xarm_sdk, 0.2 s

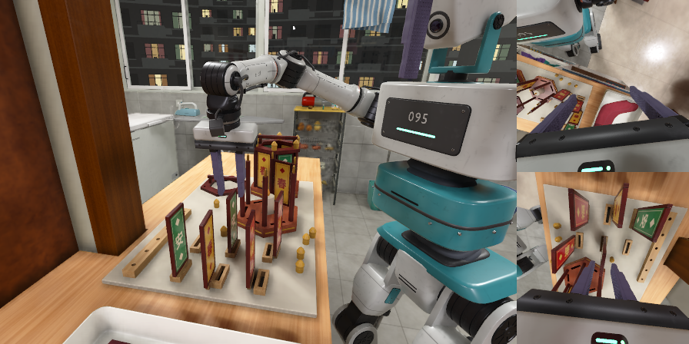R 532 -134 185, -9 -18 -98, 88 -47 0, 38. L 330 201 454, 0 0 -100, 0 100 0, 128. Base. Camera 645 440 442, -28 -90 -34, -95 30 1
right.set_servo_cartesian([532.4, -133.9, 184.9, 179.7, 11.9, 61.9])
right.set_gripper_position(256)
left.set_servo_cartesian([330.3, 200.5, 454.4, -179.9, 0.0, -179.9])
left.set_gripper_position(850)
base.move(0.0, 0.0, 0.0)

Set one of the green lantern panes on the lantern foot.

right.set_servo_cartesian([530.6, -135.3, 167.9, 179.7, 11.8, 62.0])
left.set_servo_cartesian([330.1, 200.5, 454.6, -179.9, 0.0, -179.9])
base.move(0.1, 0.0, 0.0)
